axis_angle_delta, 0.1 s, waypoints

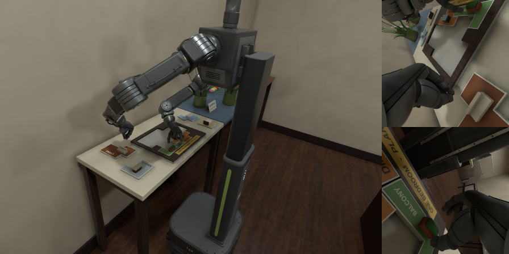R 218 142 69, -9 44 -89, -100 -2 8, 50, tips 12 8 104, 20 71 105, 6 71 105, -8 34 55, -18 33 49. L 434 285 90, 30 4 -95, 14 99 9, 0, tips 13 -36 104, 20 -42 105, 5 -42 105, -9 -34 54, -18 -33 49. Base. Camera -329 949 712, 43 -77 -48, -85 -52 8

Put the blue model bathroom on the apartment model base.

right position: 0.1 -0.2 1.5; gripper: 5.1; thumb: 0.0 0.0 0.0; index: 0.1 0.0 0.0; middle: 0.0 0.0 0.0; ring: 0.0 0.0 0.0; little: 0.0 0.0 0.1
left position: 0.0 0.0 0.1; rotation: -0.09 -0.04 1.00 0.2; gripper: 1.9; thumb: 0.0 1.8 0.1; index: 0.1 -2.1 0.1; middle: 0.1 -2.0 0.1; ring: 0.0 0.0 0.1; little: 0.0 0.0 -0.1
base: 0.0 0.0 0.0
